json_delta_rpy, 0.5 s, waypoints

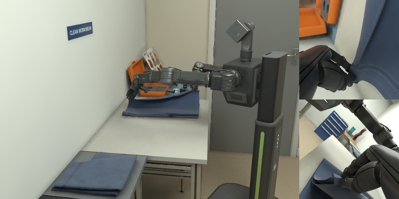R 407 -86 124, -13 46 -88, -39 79 47, 0, tips 12 31 105, 18 41 105, 4 42 106, -11 38 103, -23 40 92. L 745 199 70, 45 33 -83, -44 89 12, 0, tips 15 -41 103, 18 -49 106, 3 -38 105, -11 -38 103, -24 -40 92. Base. Camera -553 1712 706, 57 -76 -31, -80 -60 -2

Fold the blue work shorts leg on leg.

{"right": {"position": {"x": 9.3, "y": -19.4, "z": -57.3}, "rotation": {"roll": 0.8, "pitch": 3.2, "yaw": 1.2}, "thumb": {"thumb_x": 6.2, "thumb_y": 38.6, "thumb_z": -23.1}, "index": {"index_x": -3.4, "index_y": -21.6, "index_z": -12.2}, "middle": {"middle_x": 0.3, "middle_y": -10.3, "middle_z": -7.0}, "ring": {"ring_x": 0.0, "ring_y": -0.1, "ring_z": 0.0}, "little": {"little_x": 0.1, "little_y": 0.0, "little_z": 0.0}}, "left": {"position": {"x": 4.9, "y": -8.8, "z": -23.4}, "rotation": {"roll": 1.8, "pitch": 0.6, "yaw": 0.1}, "thumb": {"thumb_x": 3.3, "thumb_y": -29.6, "thumb_z": -19.8}, "index": {"index_x": -2.1, "index_y": 21.5, "index_z": -10.3}, "middle": {"middle_x": 1.9, "middle_y": 9.3, "middle_z": -6.1}, "ring": {"ring_x": 0.0, "ring_y": 0.1, "ring_z": 0.0}, "little": {"little_x": 0.2, "little_y": -0.6, "little_z": -0.1}}, "base": {"forward": 0.1, "left": -0.5, "turn_left": 0.0}}
